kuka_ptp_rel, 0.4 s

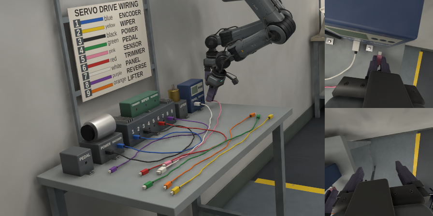R joints -39 4 -6 121 11 -76 14, 221 -238 907, 9 -2 -100, -29 -96 -1, 94. L joints -39 -2 -40 103 37 -39 -25, 195 3 873, 40 -14 -91, -32 -95 0, 13. Torso joints 638. Base. Camera -197 2014 1411, 29 -92 -27, -96 -27 -11

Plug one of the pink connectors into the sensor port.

R: PTP_REL {A1 0.07, A2 -0.01, A3 0.02, A4 -0.01, A5 -0.01, A6 -0.04, A7 -0.01}
L: PTP_REL {A1 0.93, A2 -0.88, A3 0.34, A4 -0.30, A5 0.91, A6 -1.49, A7 -0.72}
L: GRIP(0.0)
